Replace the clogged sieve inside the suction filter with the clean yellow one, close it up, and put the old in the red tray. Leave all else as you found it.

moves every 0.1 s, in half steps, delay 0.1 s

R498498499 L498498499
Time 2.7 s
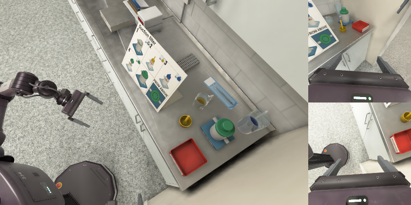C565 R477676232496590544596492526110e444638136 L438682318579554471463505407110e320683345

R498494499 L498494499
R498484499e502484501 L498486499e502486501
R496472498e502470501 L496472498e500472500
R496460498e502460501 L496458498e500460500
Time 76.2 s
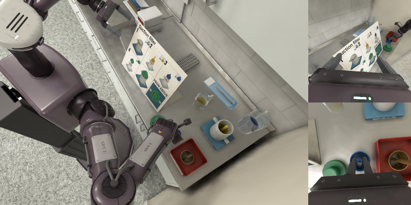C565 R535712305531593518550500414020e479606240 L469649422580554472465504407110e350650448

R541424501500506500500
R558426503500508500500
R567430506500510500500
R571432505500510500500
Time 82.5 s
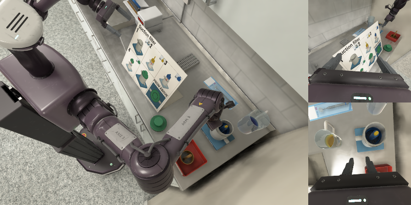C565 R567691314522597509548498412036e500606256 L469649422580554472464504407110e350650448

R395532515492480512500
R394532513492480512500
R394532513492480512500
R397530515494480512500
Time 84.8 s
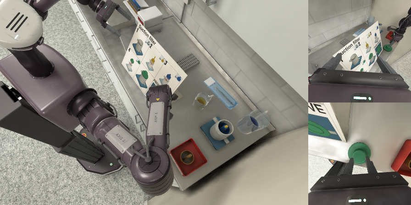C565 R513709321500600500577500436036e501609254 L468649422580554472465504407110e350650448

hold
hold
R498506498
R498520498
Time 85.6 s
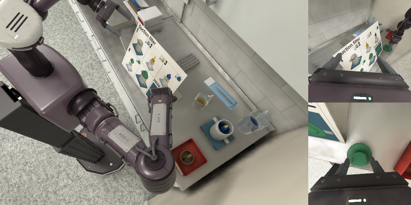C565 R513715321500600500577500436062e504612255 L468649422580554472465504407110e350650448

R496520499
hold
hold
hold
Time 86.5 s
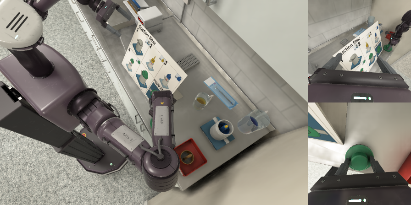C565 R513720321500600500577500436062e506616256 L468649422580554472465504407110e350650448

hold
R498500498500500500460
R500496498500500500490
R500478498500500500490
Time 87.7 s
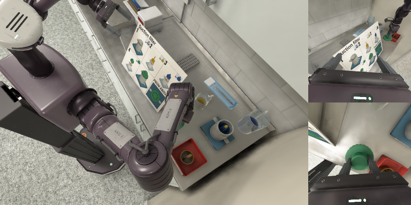C565 R536699318499600500590501457049e500604257 L469649422580554472465504407110e350649448

R589452484500472498500
R589454484500472498500
R589456484500470498500
R591460484500470498500
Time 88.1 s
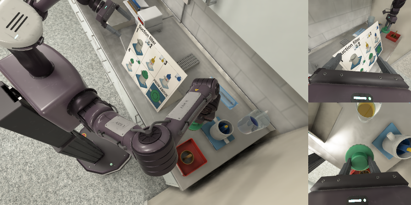C565 R557689315500600500598500478049e502598265 L468649422580554472465505407110e350649448

R593466485500470500500
R597476482500470500500
R598484482500470498500
R595492483500472498500
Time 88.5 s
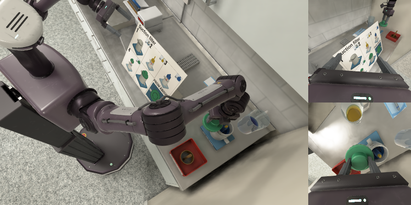C565 R578683311499600500600501501049e507595281 L468649422580554472465505407110e350649448

R585498485502476498500
R557514487502484498500
R529524491500492498500
R509518494500496498500
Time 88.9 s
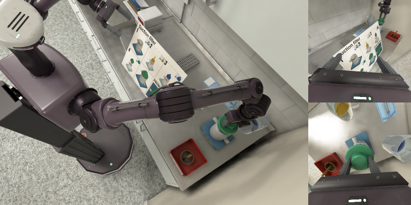C565 R594685309499600500599501517049e515601295 L469649422580554472465504407110e349649448

hold
hold
hold
hold
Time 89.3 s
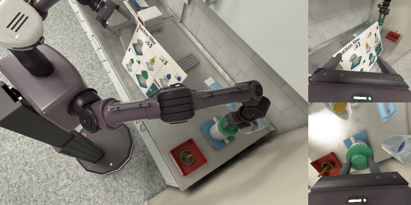C565 R595686309500600500598500518049e516602296 L468648422580554472465505407110e349649448

hold
R494510499
R492520500
R494522499
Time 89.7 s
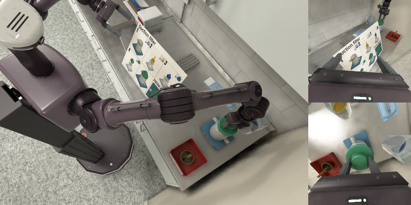C565 R595688309500600500598500518049e516603295 L469649422580554472465504407110e349649448

R496518499
hold
R496500501
hold
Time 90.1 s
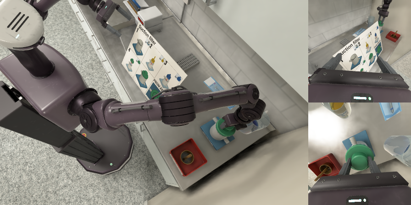C565 R595692309500600500598500518049e517604294 L469649422580554472465504407110e349649448

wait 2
R496498499
R496502499500508500500
R496502499500546500500
R496502499500588500500
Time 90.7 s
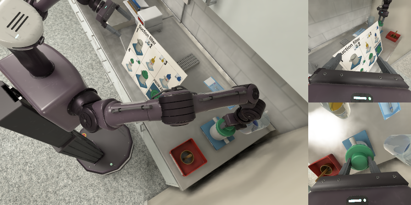C565 R595692309500600500599500511049e517604294 L468649422580554472465505407110e349649448

R496502499500608500500
R498500498500612498500
R498500498500612498500e513530495
R498500498500612498500
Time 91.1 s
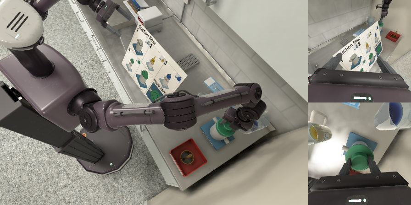C565 R595692309500600500578500437049e519608293 L469649422580554472465505407110e350649448

R498500498500612498500e506516501
R498500498500610498500e503506503
R498500498500610498500e503504505
R498500498500612498500e503502505
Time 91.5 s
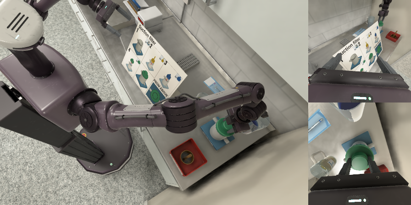C565 R595692309500600500505500400049e520611292 L468649422580554472465504407110e350650448

R498500498500610500500e501500506
R498500498500610500500
R498500498500610500500e502502508
R498500498500610500500
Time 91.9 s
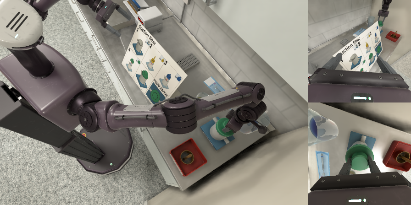C565 R595692309500600500429500430049e520612291 L468649422580554472465505407110e349649448

R498500498500610500500e502504508
R498500498500612500500e502500510
R498500498500612500500e502500510
R498500498500610500500e502500510
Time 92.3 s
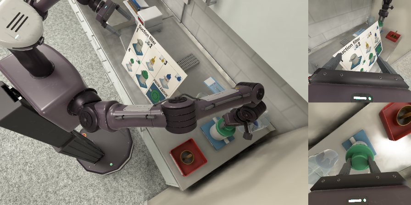C565 R595692309500600500400500506049e520612291 L468649422580554472465504407110e350650448

R498500498500610500500
R498500498500610500500e504506509
R498500498500610500500e503500512
R498500498500610500500e503500512
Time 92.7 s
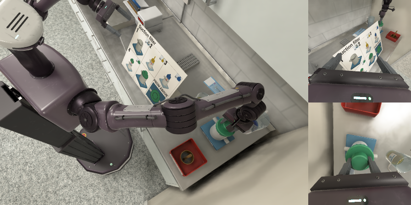C565 R595693309500600500438500578049e520612291 L468649422580554472465505407110e350650448

R498500498500610500500e504504509
R498500498500602500500e504504509
R498500500500564500500
R498500500500522500500
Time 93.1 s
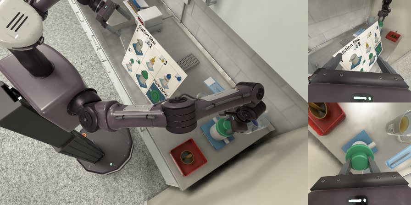C565 R595693309500600500510500600049e520612292 L468649422580554472465505407110e350649448

hold
hold
R498500498500498500511
hold
hold
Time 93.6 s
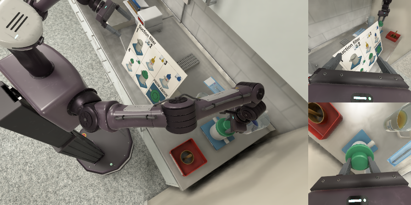C565 R595693309500600500514500599049e520612292 L468649422580554472465505407110e350649448

hold
hold
hold
R496496501500476500500
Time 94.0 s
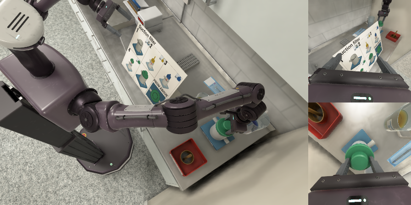C565 R595693309500600500513500599060e520612292 L469649422580554472465504407110e350649448

R496496501500432500500
R496498501500400500500
R496498501500390500500
R496496499500390500500
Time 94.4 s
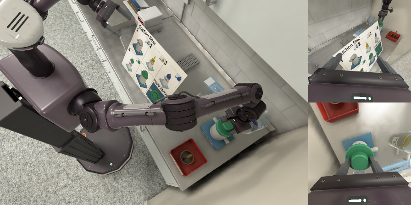C565 R595693309500600500459500591060e519610293 L469649422580554472465505407110e349649448

R496496499500390500500
R496496499500390500500
R496498501502390500500
R498498500502392498500
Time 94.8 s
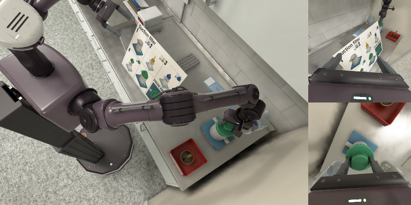C565 R595693309500600500405500531060e517605295 L469649422580554472465505407110e349649448

R498496498500390498500
R496496499500390500500
R496498501500392500500
R498498498500392498500
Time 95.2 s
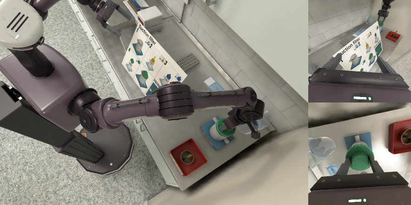C565 R595693309500600500414500450060e515601297 L468649422580554472465505407110e349649448

R496496499500390500500
R496496501500390500500
R496498501500392500500
R496498499500392500500
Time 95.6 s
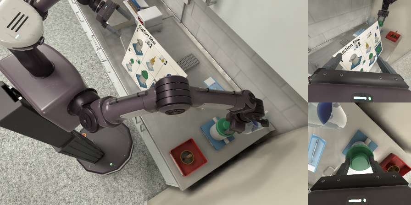C565 R595693309500600500479499402060e514599301 L469649422580554472465505407110e350649448

R498498498502390500500
R498496498502392500500
R496496499500392500500e502504508
R496498501500390500500
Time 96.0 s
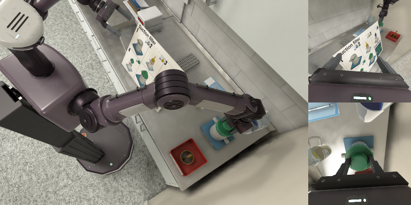C565 R595693308500600500558500419060e513598305 L469649422580554472465505407110e350649448

R496498501500390500500e502504502
R498496500500390500500
R496498499502390500500e504504499
R496498499500416500500
